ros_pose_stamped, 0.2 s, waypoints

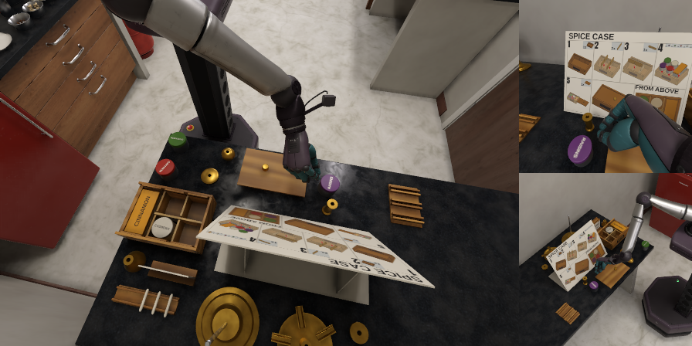R 438 521 124, 8 59 -81, 99 -11 2, 0, tips 15 37 124, 16 52 126, 6 43 74, -10 40 66, -22 39 59. Base. Camera 744 417 699, -44 -8 -90, -19 98 0
pose: {position: {x: 0.4382, y: 0.5212, z: 0.1237}, orientation: {x: -0.707, y: -0.635, z: -0.239, w: 0.201}}
gripper: {position: 0.0000}
thumb: {thumb_x: 0.0153, thumb_y: 0.0370, thumb_z: 0.1241}
index: {index_x: 0.0164, index_y: 0.0525, index_z: 0.1258}
middle: {middle_x: 0.0061, middle_y: 0.0434, middle_z: 0.0743}
ring: {ring_x: -0.0099, ring_y: 0.0401, ring_z: 0.0657}
little: {little_x: -0.0216, little_y: 0.0389, little_z: 0.0593}
base: {forward: 0.0000, left: 0.0000, turn_left: 0.000}

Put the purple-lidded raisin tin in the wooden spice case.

pose: {position: {x: 0.4358, y: 0.5263, z: 0.1231}, orientation: {x: -0.713, y: -0.629, z: -0.240, w: 0.199}}
gripper: {position: 0.0120}
thumb: {thumb_x: 0.0153, thumb_y: 0.0215, thumb_z: 0.1241}
index: {index_x: 0.0155, index_y: 0.0690, index_z: 0.1258}
middle: {middle_x: 0.0061, middle_y: 0.0434, middle_z: 0.0745}
ring: {ring_x: -0.0100, ring_y: 0.0400, ring_z: 0.0658}
little: {little_x: -0.0213, little_y: 0.0388, little_z: 0.0598}
base: {forward: 0.0000, left: 0.0001, turn_left: 0.000}
